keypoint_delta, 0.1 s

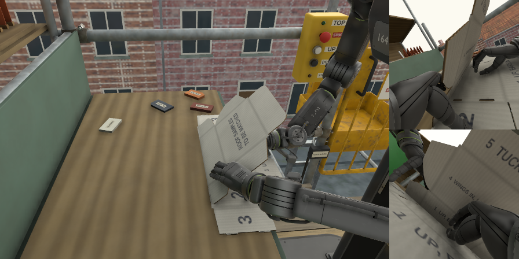R 125 524 654, -79 58 -18, -57 -81 -13, 7, tips 15 33 103, 18 52 105, 3 53 105, -11 54 102, -23 55 92. L 107 508 516, -5 89 46, 64 38 -67, 81, tips 12 11 103, 18 -88 105, 3 -89 105, -11 -90 102, -23 -86 87. Base. Camera 559, 1 56 83, 100 -1 0

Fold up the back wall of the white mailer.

R502508501523533505478471494t494462501i500500501m500499501r500500500l500500500 L513499518478507461488517474t500500500i501503502m500500500r500500500l500499499 B500500500
